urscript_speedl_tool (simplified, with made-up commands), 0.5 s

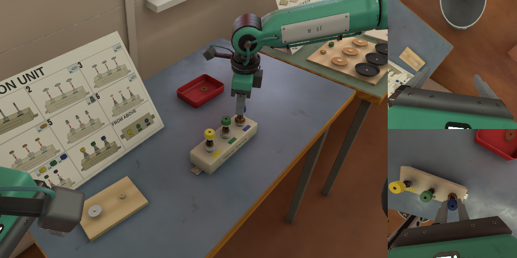R 109 529 637, 0 100 0, 22 0 98, 24. L -188 330 122, 0 100 0, -24 0 -97, 110. Base. Camera 636, -2 69 72, 100 3 0

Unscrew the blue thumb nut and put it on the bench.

right: speedl(in_tool([-0.001, -0.002, -0.001, -0.01, 0.01, -2.10]), a=5)
right: rq_move(221)
left: speedl(in_tool([0.000, 0.001, 0.000, 0.00, 0.00, 0.00]), a=5)
left: rq_move(0)
set_base([0.000, 0.000, 0.000])
